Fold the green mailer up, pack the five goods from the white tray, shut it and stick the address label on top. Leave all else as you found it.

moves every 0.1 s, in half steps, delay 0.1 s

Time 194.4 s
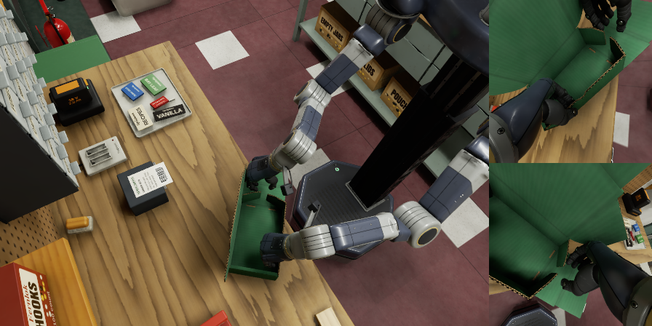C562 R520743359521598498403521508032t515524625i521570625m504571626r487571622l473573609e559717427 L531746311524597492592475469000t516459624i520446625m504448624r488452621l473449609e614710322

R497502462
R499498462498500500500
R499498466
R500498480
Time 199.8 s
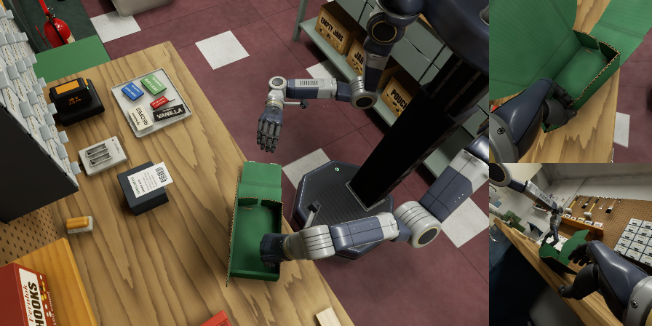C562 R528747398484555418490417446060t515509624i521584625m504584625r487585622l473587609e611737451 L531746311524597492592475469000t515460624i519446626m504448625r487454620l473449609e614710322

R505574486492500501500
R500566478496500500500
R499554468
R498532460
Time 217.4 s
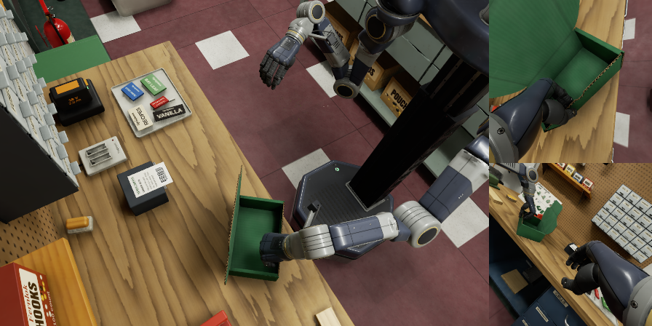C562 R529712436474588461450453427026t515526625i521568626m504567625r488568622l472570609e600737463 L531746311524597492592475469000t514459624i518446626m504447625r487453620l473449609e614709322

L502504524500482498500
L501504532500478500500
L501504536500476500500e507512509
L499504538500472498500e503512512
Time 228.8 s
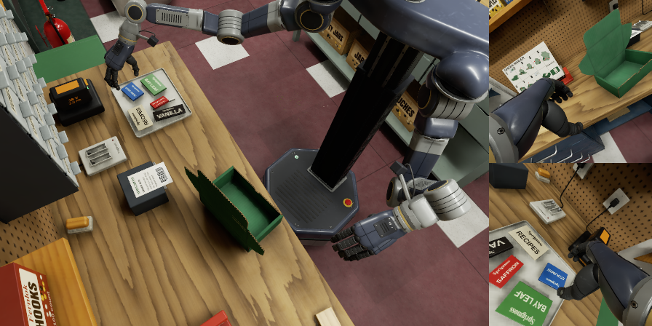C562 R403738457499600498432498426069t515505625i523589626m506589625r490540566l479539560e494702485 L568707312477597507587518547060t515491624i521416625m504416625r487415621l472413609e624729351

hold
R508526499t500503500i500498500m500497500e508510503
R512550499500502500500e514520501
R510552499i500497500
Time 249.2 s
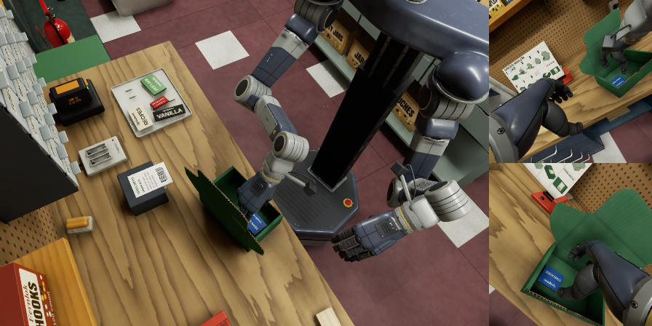C562 R513732336500600500427500431068t515505625i523588626m506589626r490540566l479539559e511711424 L569707312476597507587518547060t515491624i521416625m504416625r487415621l472413609e624729351

R445482583
R440494592500502500500e480524574
R440498590e485524576
R442498589e493524575
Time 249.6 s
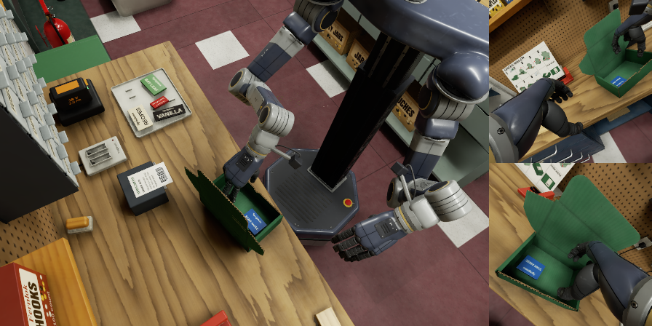C562 R504724350500600499427500431068t515505625i523588626m506589626r490540566l478539559e506714436 L568707312476597507587518547060t515491624i521416625m504416625r487415621l472413609e624729351

R442496589
R439496588
R439498588
R440498590500500502500
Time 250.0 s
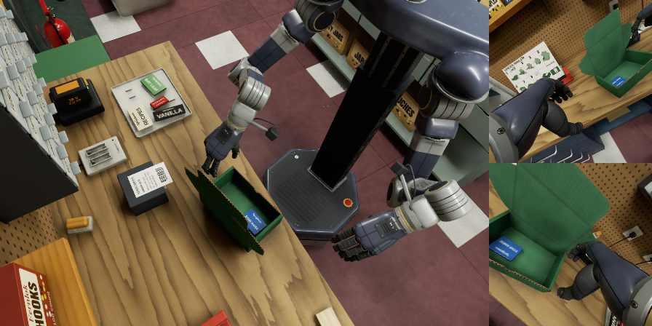C562 R490723369500600499427499432068t515505625i523588626m506589626r490540566l478539559e506720452 L568707312476597507587518547060t515491624i521416625m504416625r487415621l472413609e624729351

R442498589e513514561
R442496589e511508557
R439496588
R439498588500502500500
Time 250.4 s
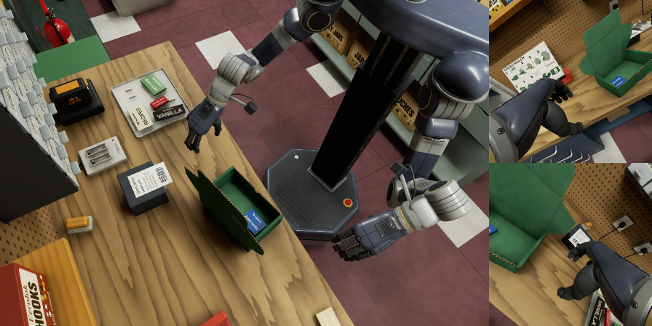C562 R475723390499600499427498432068t515505625i523588626m506589626r490540566l478539559e509724466 L568707312476597507587518547060t515491624i521416625m504416625r487415621l472413609e624729351

R442498589
R442498589
R441498587
R441496587e499490538
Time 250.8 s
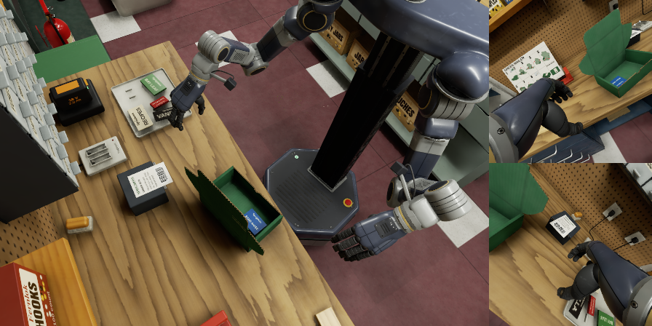C562 R462723409499600499427498432068t515505625i523588626m506589626r490540566l478539559e513725474 L568707312477597507587518547060t515491624i521416625m504416625r487415621l472413609e624729351

R442496589e495488539
R440496590e495488533
R441496587e493484531
R441496587500502502500e491482531
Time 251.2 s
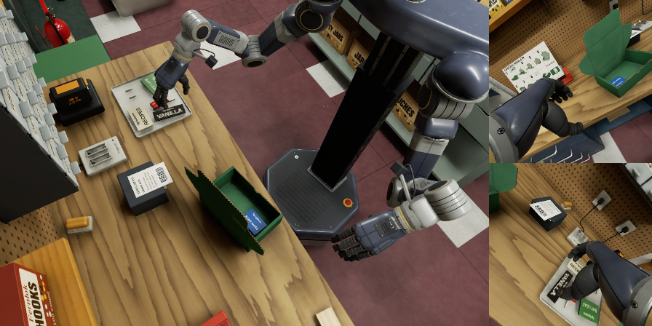C562 R448722429499600499427498432068t515505625i523588626m506589626r490540566l478539559e512723482 L568707312477597507587518547060t515491624i521416625m504416625r487415621l472413609e624729351

R441496587
R441496587
R441498587
R443500587
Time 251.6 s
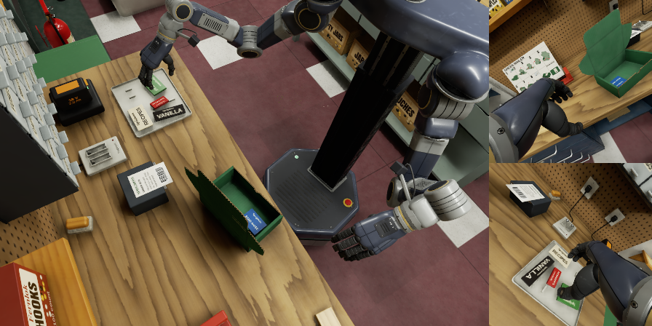C562 R434722448498600499426498433068t515505625i523588626m506589626r490540566l478539559e509718488 L568707312477597507587518547060t515491624i521416625m504416625r487415621l472413609e624729351

R451518579
R463546559
R477564536
R491568515e520518498
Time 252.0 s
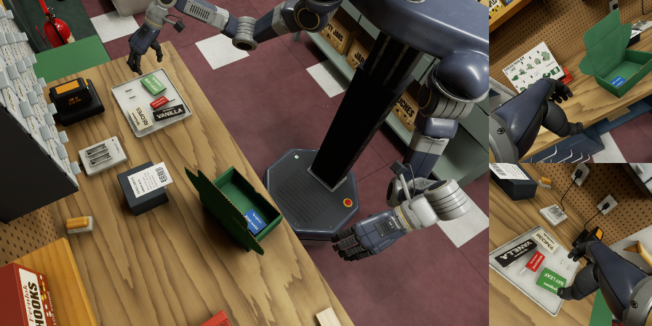C562 R423727464499600499426498433068t515505625i523588626m506589626r490540566l478539559e507714492 L568707313477597507587518547060t515491624i521416625m504416625r487415621l472413609e624729351

R500552502
R504524498
hold
R504498500
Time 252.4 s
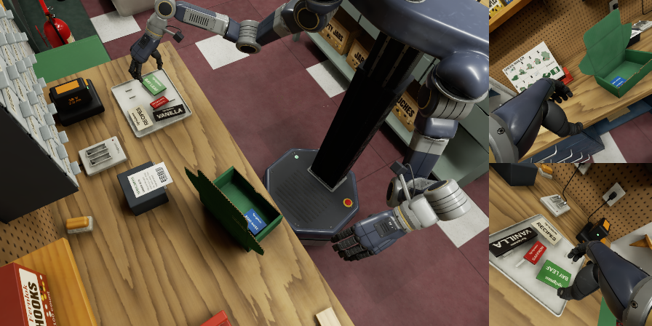C562 R421738466498600499426498433068t515505625i523588626m506589626r490540566l478539559e510717491 L568707312477597507587518547060t515491624i521416625m504416625r487415621l472413609e623729350

R504498500498500500500
hold
hold
hold
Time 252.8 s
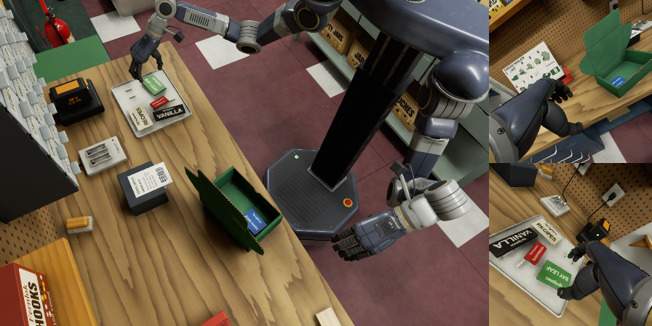C562 R422738466498600498426497433068t515505625i523588626m506589626r490540566l478539559e510717491 L568707312477597507587518547060t515491624i521416625m504416625r487415621l472413609e623729350

hold
R504498500
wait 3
R502528498
R502554498
R502556500
R502544500
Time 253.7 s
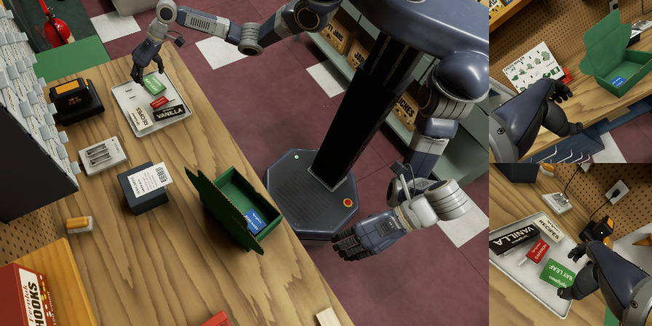C562 R422744465498600498426497433068t515505625i523588626m506589626r490540566l478539559e512719490 L568707312477597507587518547060t515491624i521416625m504416625r487415621l472413609e623729350

R502538500
R502530500
R502516502
hold
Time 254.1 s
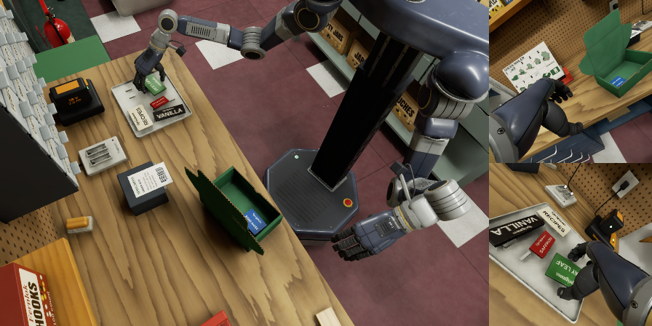C562 R422753465498600498426497433068t515505625i523588626m506589626r490540566l478539559e514721488 L568707312477597507587518547060t515491624i521416625m504416625r487415621l472413609e623729350

hold
hold
Rt500504500i500496500m500495500
hold
Rm500495500
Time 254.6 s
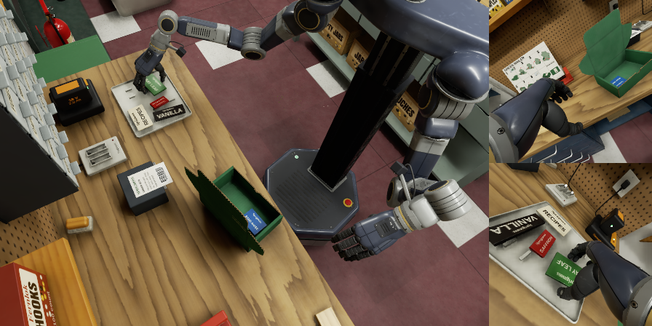C562 R422753465498600498426498433066t515505625i523586626m506587626r490540566l478539559e514721488 L568707312477597507587518547060t515491624i521416625m504416625r487415621l472413609e623729350

Rt500505500i500496500m500495500
Ri500496500m500495500
Ri500496500m500495500
Rt500505500i500496500m500494500
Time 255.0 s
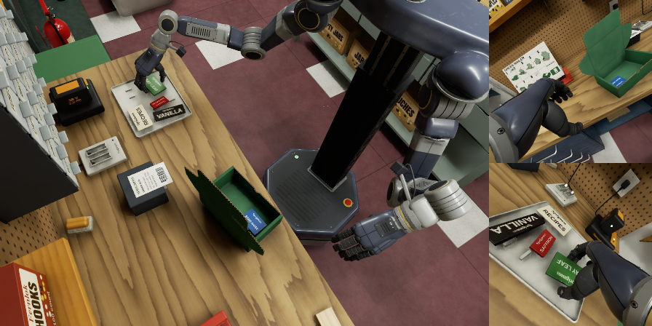C562 R422753465498600498426498433059t515507624i523581626m506580626r490540566l478539559e514721488 L568707312477597507587518547060t515491624i521416625m504416625r487415621l472413609e623729350

Rt500505500i500495500m500494500
Rt500505500i500495500m500494500
Rt500501500i500494500m500499500
Ri500494500m500500499
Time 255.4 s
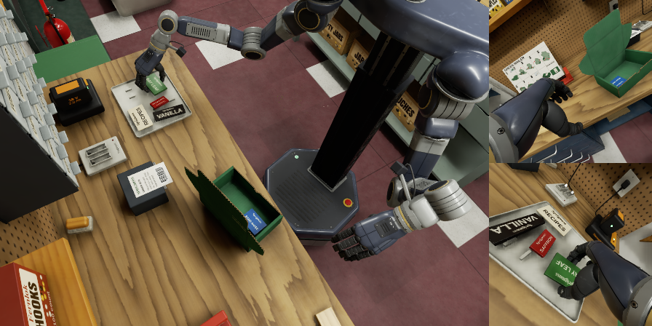C562 R422753465498600498426498433053t515508624i523576626m506575626r490540566l478539559e514721488 L568707312477597507587518547060t515491624i521416625m504416625r487415621l472413609e623729350

Rt500503500i500499500m500497499
Rt500509500i500498499m500495499r500500499l501500499
Rt501514500i500496499m500493499r500500497l501500497
Rt501515500i500495499
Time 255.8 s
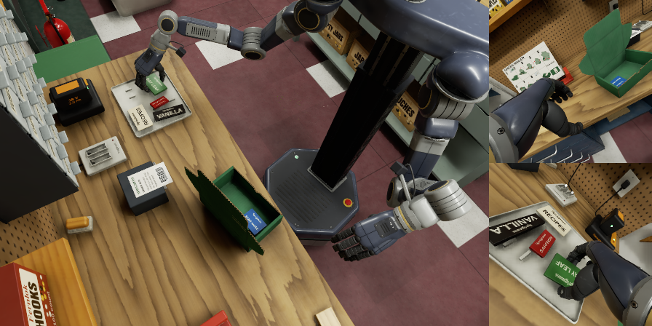C562 R422753465498600498426498433052t515507624i524575626m506574625r490540566l479539559e514721488 L568707312477597507587518547060t515491624i521416625m504416625r487415621l472413609e623729350

Rt501514499r500500497
Rt500514499i499495499m500493498r500500497l501501497
hold
Rr500500497
R502502500r500500497l500500498
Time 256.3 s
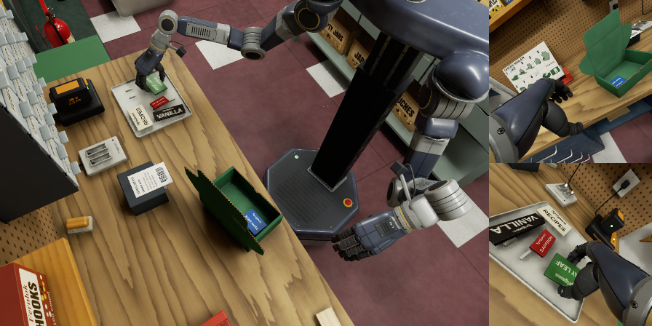C562 R422753465498600498426498433050t515508624i523574625m506573625r490540561l479540554e514721488 L568707312477597507587518547060t515491624i521416625m504416625r487415621l472413609e623729350

hold
Rt501514499r500501497l500500498
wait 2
R502498500r500501499l500501499
R502494500
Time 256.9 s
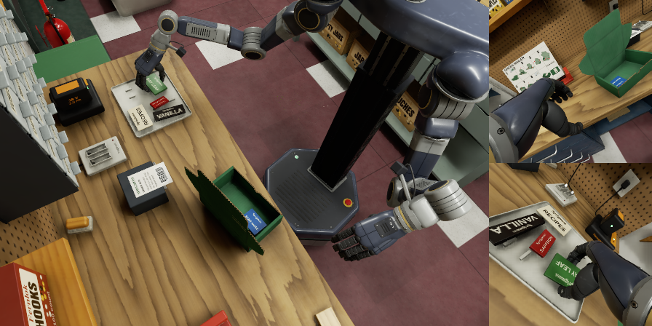C562 R422753465498600498426498433050t515508624i523574625m506573625r490541557l479540552e514721488 L568707312477597507587518547060t515491624i521416625m504416625r487415621l472413609e623729350

R502488500
R502480502r499501499l500501500
R502476502
R502472502
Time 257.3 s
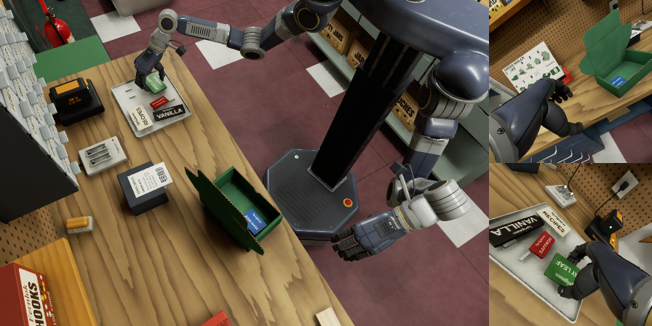C562 R422751465498600498426497433050t515508624i523574625m506573625r490542556l478541551e514721489 L568707312477597507587518547060t515491624i521416625m504416625r487415621l472413609e623729350

R502466500
R502460500
R504456500
R502456500e489484513
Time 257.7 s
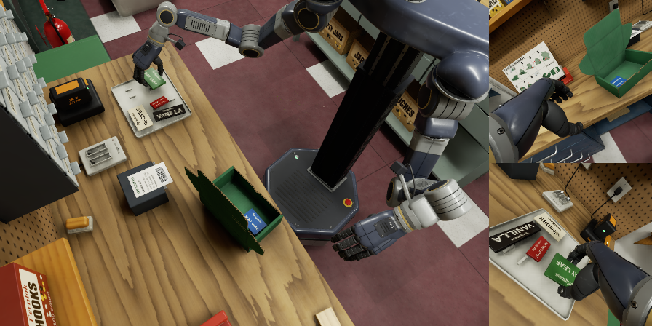C562 R422744465498600498426497433050t515508624i523574625m506573625r490542556l478542551e512719490 L568707312477597507587518547060t515491624i521416625m504416625r487415621l472413609e623729350

R502472500
hold
hold
R506466495
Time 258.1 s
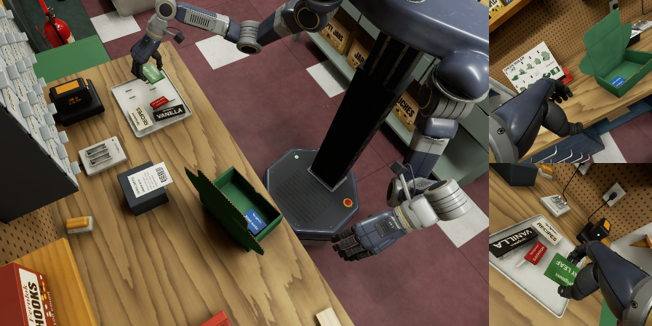C562 R422738465498600498426497433050t515508624i523574625m506573625r490542556l478542551e510717491 L568707312477597507587518547060t515491624i521416625m504416625r487415621l472413609e624729351

R513434487
R527430462
R545448438
R557472421
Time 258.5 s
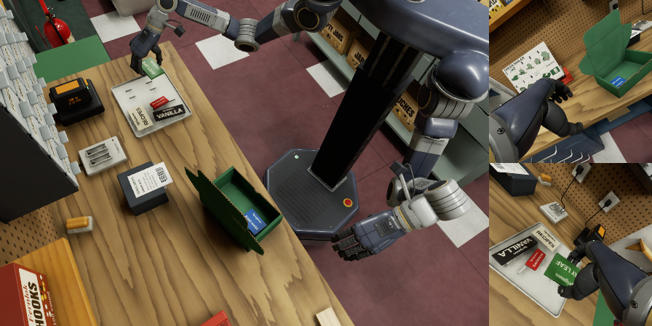C562 R424728462498600498426497433050t515508624i523574625m506573625r490542556l478542551e508715491 L568707313477597507587518547060t515491624i521416625m504416625r487415621l472413609e624729351

R561490412
R560500408e516524475
R560502410502498498500e514520477
R563502412e512518473
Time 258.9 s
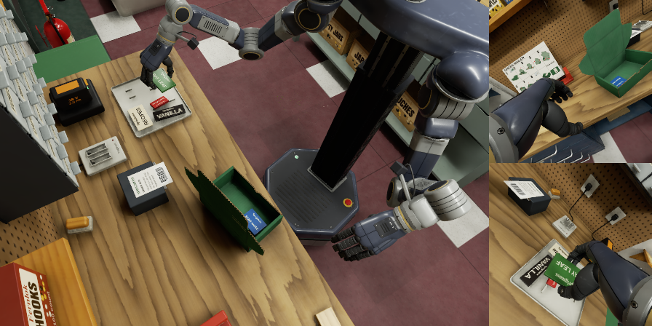C562 R435725445498600498426497433050t515508624i523574625m506573625r490542556l478542551e512721486 L568707312477597507587518547060t515491624i521416625m504416625r487415621l472413609e624729350

R563500412e509516469
R562500410e505514469
R562500410e501510470
R563502412
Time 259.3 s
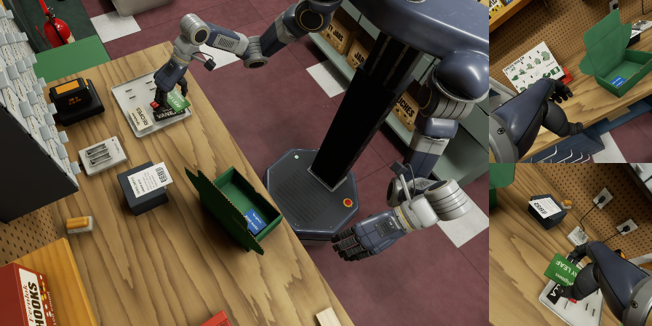C562 R450725424499600499426498432050t515508624i523574625m506573625r490542556l478542551e514724480 L568707312477597507587518547060t515491624i521416625m504416625r487415621l472413609e623729351

R561500412
R560500410
R560502410500498498500
R563502412
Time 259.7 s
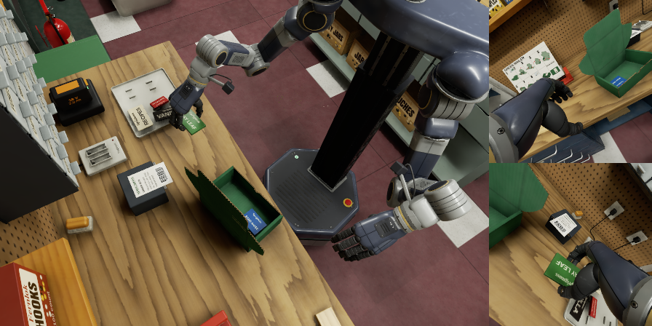C562 R462726406499600499426499432050t515508624i523574625m506573625r490542556l478542551e513726472 L568707312477597507587518547060t515491624i521416625m504416625r487415621l472413609e624729351

R561500412e478488458
R561500412e476484454
R561500412
R563502412
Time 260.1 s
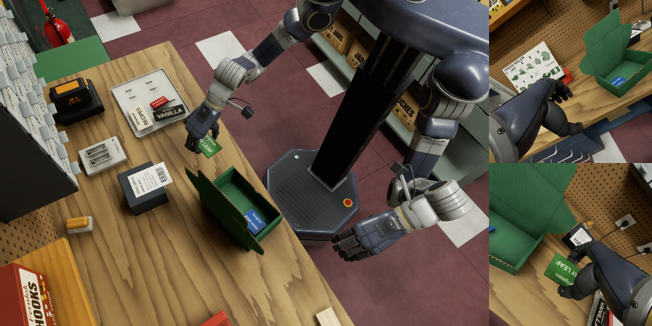C562 R475726387500600500427499432050t515508624i523574625m506573625r490542556l478542551e509723462 L568707312477597507587518547060t515491624i521416625m504416625r487415621l472413609e624729351

R561500412
R561500412500498500500
R559504415e490474431
R552522425e499482444
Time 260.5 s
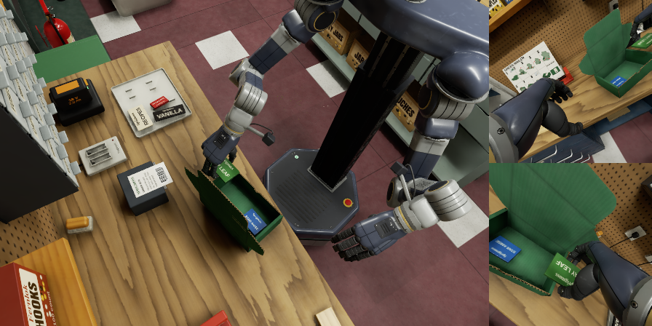C562 R490727365500600500427500431050t515508624i523574625m506573625r490542556l478542551e507719448 L568707312477597507587518547060t515491624i521416625m504416625r487415621l472413609e624729351

R539542440
R519566466
R503580488
R496578500
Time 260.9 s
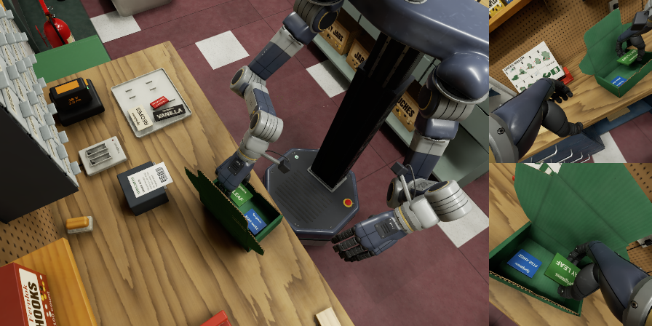C562 R499736351500600500427500431050t516508624i523574625m506573625r490542556l478542551e509719440 L569707312477597507587518547060t515491624i521416625m504416625r487415621l472413609e624729350

R496566502
R498550502
R500538502
R502520502
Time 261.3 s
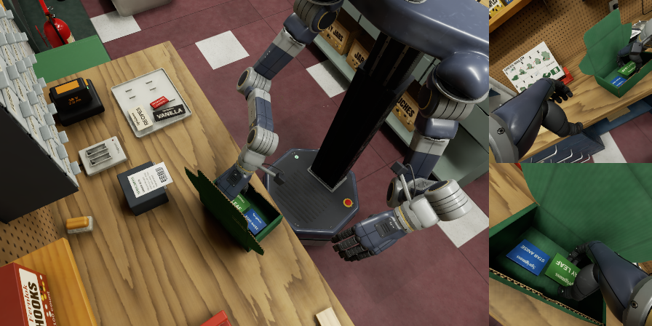C562 R498750351500600500428500431050t516508624i523574625m506573625r490542556l478542551e513724444 L568707312477597507587518547060t515491624i521416625m504416625r487415621l472413609e624729350

hold
hold
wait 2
R498500504
hold
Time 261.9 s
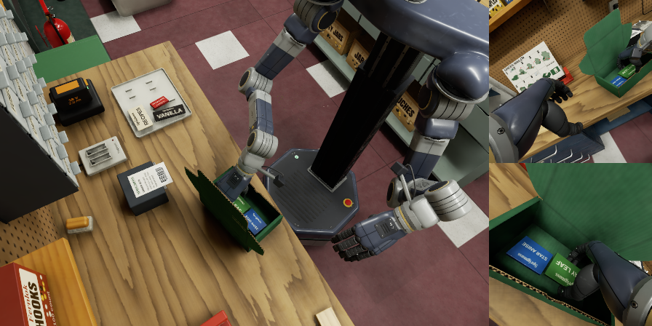C562 R498753351500600500428500431050t516508624i523574625m506573625r490542556l478542551e514725445 L568707312477597507587518547060t515491624i521416625m504416625r487415621l472413609e624729350

Rt499514499i500495500r500501500
hold
hold
Rt500507500i500498499m500496499
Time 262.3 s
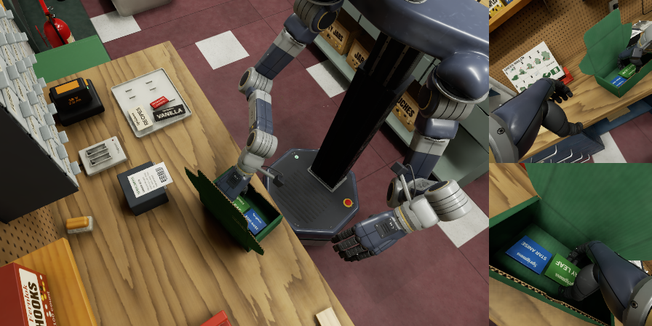C562 R498753351500600500428499431050t515509624i524574626m506573625r490543556l478542551e515725445 L568707312477597507587518547060t515491624i521416625m504416625r487415621l472413609e624729350

Rt501500500i500500499m500499500r500499500
Rt501498500i500502500m500501500
Rt501497500i500503500m500503500
Rt500497500i500504500m500504500
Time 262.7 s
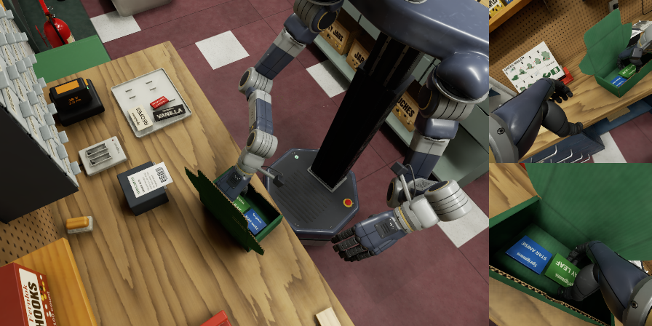C562 R498753351500600500428500431053t515506624i524575625m506574626r490542556l478542551e515725445 L568707312477597507587518547060t515491624i521416625m504416625r487415621l472413609e624729350

Rt500494500i500511500m500513500r500499502l500499501
Rt500497500i500511500m500513500r500499504l500499504
Rt500501500i500508500m500512500l500499503
Rt500504500m500507499r500499506l501499505
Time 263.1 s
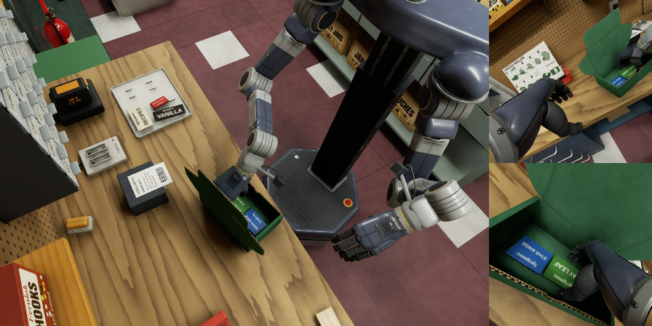C562 R498753351500600500428500431070t515502624i524586625m506586625r490541559l478541554e515725445 L568707312477597507587518547060t515491624i521416625m504416625r487415621l472413609e624729350

Rm500503499l500500503
Rm500501500r500499505l500500503
Rm500498500r500500502l500500502
R500482504r500500502e488490495
